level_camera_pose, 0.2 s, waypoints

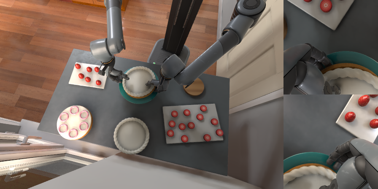R -100 690 327, 71 67 -19, -65 74 18, 46, tips 17 16 124, 26 78 125, 6 78 125, -15 78 121. L 45 693 287, -71 67 19, -65 -74 17, 28, tips 17 -28 123, 26 -73 125, 6 -72 124, -15 -75 121. Base. Camera 1614, 0 95 33, 100 0 0
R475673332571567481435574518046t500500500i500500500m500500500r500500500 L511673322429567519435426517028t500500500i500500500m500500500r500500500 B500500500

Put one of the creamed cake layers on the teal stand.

R476672331571567481435574518046t500500501m500500501r500499500 L512673321429567519435426517031t500502500i500498500m500499500r500499499
